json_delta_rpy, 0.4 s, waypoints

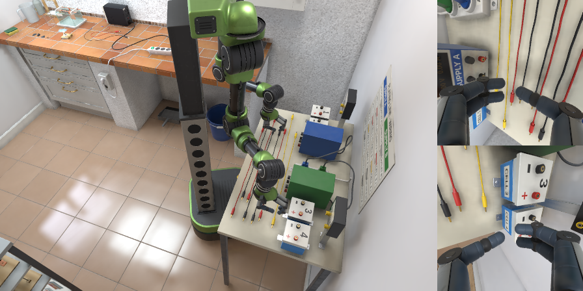R 183 -550 141, 42 -31 -85, 82 -28 50, 15, tips 0 -16 130, 12 15 130, -12 16 130. L 313 -63 88, 44 -24 -87, -78 38 -50, 15, tips 0 17 130, 12 -16 131, -12 -15 131. Base. Camera -62 -1065 1180, 4 65 -76, 99 -10 -4

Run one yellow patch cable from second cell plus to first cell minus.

{"right": {"position": {"x": 4.6, "y": 28.8, "z": -109.5}, "rotation": {"roll": 14.0, "pitch": 12.1, "yaw": -2.2}, "thumb": {"thumb_x": 0.0, "thumb_y": 0.0, "thumb_z": 0.1}, "index": {"index_x": 0.0, "index_y": 0.3, "index_z": 0.1}, "middle": {"middle_x": 0.0, "middle_y": 0.3, "middle_z": 0.1}}, "left": {"position": {"x": 34.9, "y": -110.1, "z": -22.6}, "rotation": {"roll": 5.2, "pitch": 7.2, "yaw": -0.4}, "grip": 0.13, "thumb": {"thumb_x": 0.0, "thumb_y": 0.4, "thumb_z": -0.1}, "index": {"index_x": 0.0, "index_y": 0.1, "index_z": 0.4}, "middle": {"middle_x": 0.0, "middle_y": -0.3, "middle_z": 0.1}}}
